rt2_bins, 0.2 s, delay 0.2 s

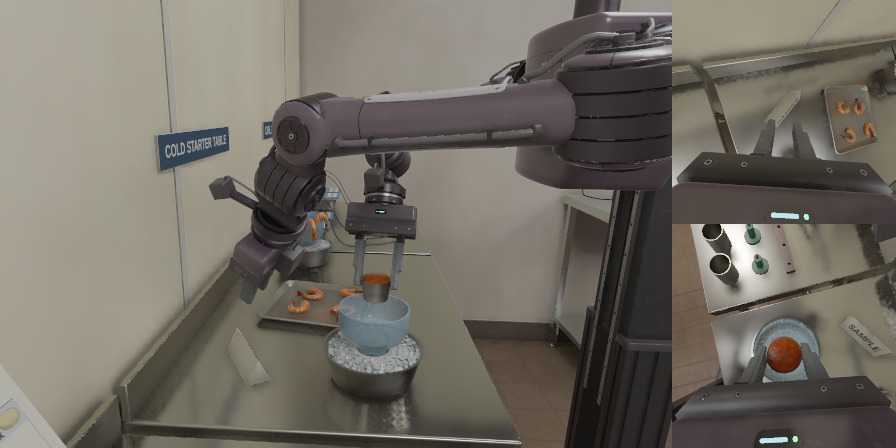R 426 200 173, 7 42 -91, 99 -17 0, 47. L 609 254 174, 34 -41 -84, -39 -88 27, 24. Base. Camera 453 862 435, 6 -97 -25, -100 -6 2

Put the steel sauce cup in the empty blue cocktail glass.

0 129 127 112 128 128 126 157 128 128 128 128 128 128 198 128 128 128
